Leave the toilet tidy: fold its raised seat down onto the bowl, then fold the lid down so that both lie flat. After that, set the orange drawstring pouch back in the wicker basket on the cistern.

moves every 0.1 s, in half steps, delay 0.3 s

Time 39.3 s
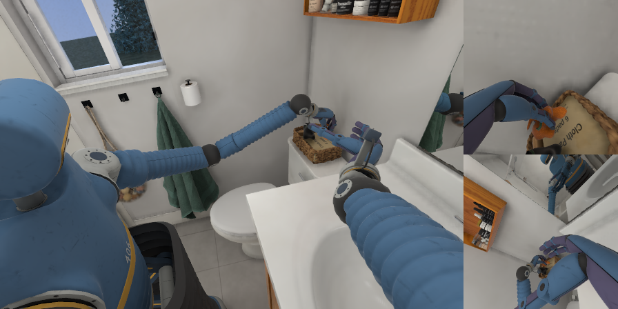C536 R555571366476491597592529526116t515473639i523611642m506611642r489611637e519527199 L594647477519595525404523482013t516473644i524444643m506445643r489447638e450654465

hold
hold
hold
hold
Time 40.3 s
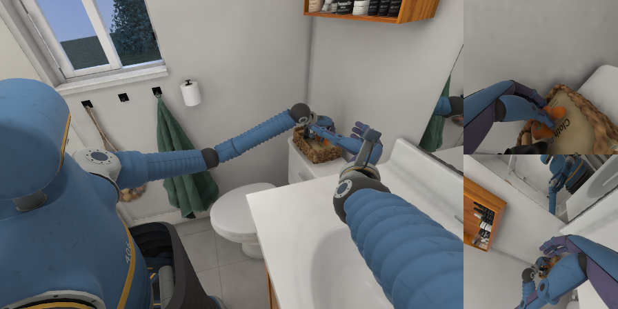C536 R555571366476490597592529526116t515473639i523611642m506611642r489611637e519527199 L594654477519595525404523482013t516473644i524444643m506445643r489447638e448656464

L498494499t499507501i500492499m500489500r500488500
L498490499t499521499i500480499m500484499r501483500
L496478498t499522498i499478499m499479499r501478499
L495464497t499519497i499482499m499483499r500483499
L492448498t500508499i499493500m500491500
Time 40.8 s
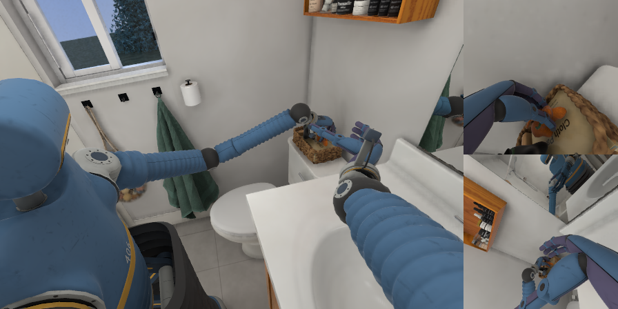C536 R555571366476490597592529526116t515473639i523611642m506611642r489611637e519527199 L594653477519595525404523482032t515481645i524435643m506435642r489436638e448656464

L489436499i500499500r500497500
L483426493t500501500i500502500
L474424486
L461424479t500499500e500476516
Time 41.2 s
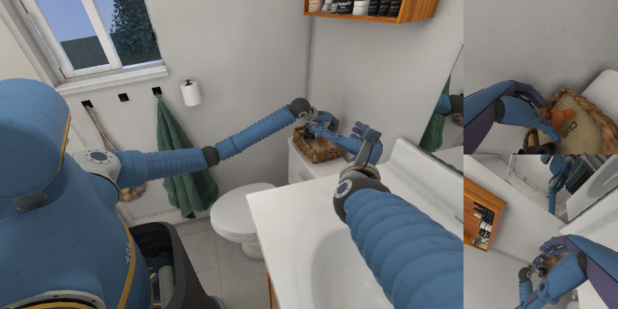C536 R555571366476490597592529526116t515473639i523611642m506611642r489611637e519527199 L593644476519595525404524483064t515498643i523419642m506419642r489419637e450652465

L453426473
L452436472
L458446473
L468460480
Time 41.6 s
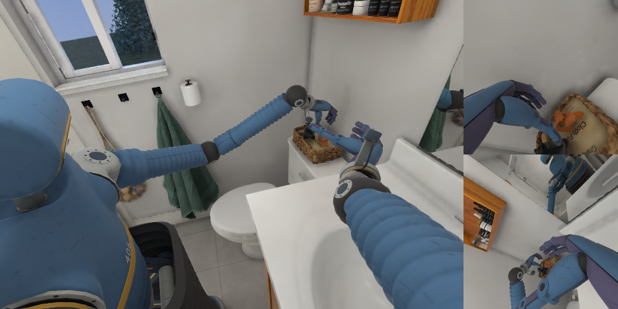C536 R555571366476490597592529526116t515473639i523611642m506611642r489611637e519527199 L586629472519595525404524482063t515497643i523420642m506419642r490419637e449648469

L478472486499500502500
L488484493
hold
hold
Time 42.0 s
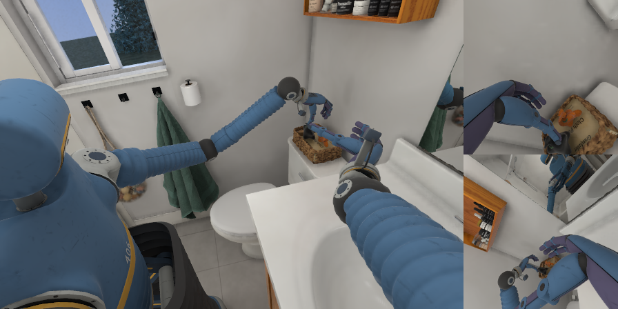C536 R555571366476490597592529526116t515473639i523611642m506611642r489611637e519527199 L579621468519595525404523482062t515497643i523420642m506419642r490419637e448646471

hold
hold
hold
hold
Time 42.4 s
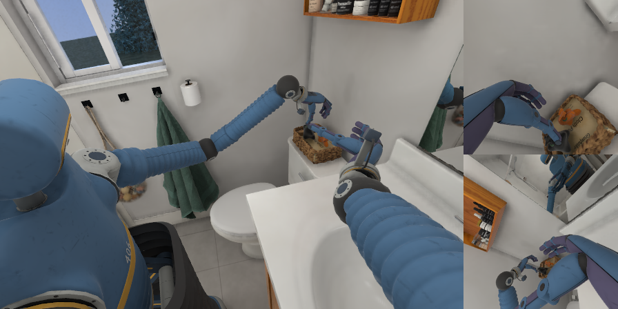C536 R555571366476490597592529526116t515473639i523611642m506611642r489611637e519527199 L578620468518595525404523482062t515497643i523420642m506419642r490419637e448646471

hold
hold
hold
hold
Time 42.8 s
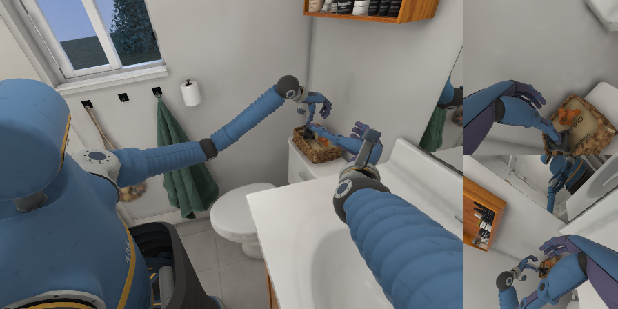C536 R555571366476491597592529526116t515473639i523611642m506611642r489611637e519527199 L578620468518595525404523482062t515497643i523420642m506419642r490419637e448646471

hold
hold
hold
hold
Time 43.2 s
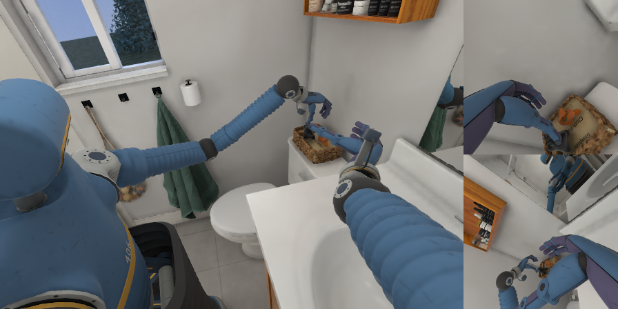C536 R555571366476491597592529526116t515473639i523611642m506611642r489611637e519527199 L578620468518595525404523482062t515497643i523420642m506419642r490419637e448646471

done
